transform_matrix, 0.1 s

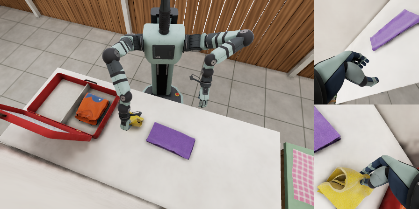R 570 -208 68, -36 14 -92, 87 -31 -38, 4, tips 3 22 104, 18 36 103, 5 41 106, -10 40 103. L 431 242 164, 0 0 -100, -100 0 0, 50, tips 12 -8 104, 18 -71 105, 3 -71 105, -11 -71 102. Base. Camera 968 -15 1082, -48 -2 -87, -3 100 0
right matrix: 0.339 0.870 -0.358 0.570 0.941 -0.309 0.139 -0.208 0.010 -0.384 -0.923 0.068; gripper: 0.004; thumb: 0.003 0.022 0.104; index: 0.018 0.036 0.103; middle: 0.005 0.041 0.106; ring: -0.010 0.040 0.103
left matrix: 0.001 -1.000 0.002 0.431 -1.000 -0.001 -0.001 0.242 0.001 -0.002 -1.000 0.164; gripper: 0.050; thumb: 0.012 -0.008 0.104; index: 0.018 -0.071 0.105; middle: 0.003 -0.071 0.105; ring: -0.011 -0.071 0.102
base: 0.000 0.000 0.000

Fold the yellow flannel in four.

right matrix: 0.339 0.856 -0.390 0.591 0.941 -0.303 0.152 -0.209 0.012 -0.418 -0.908 0.059; gripper: 0.000; thumb: 0.014 0.047 0.096; index: 0.016 0.027 0.099; middle: 0.004 0.032 0.102; ring: -0.009 0.036 0.101
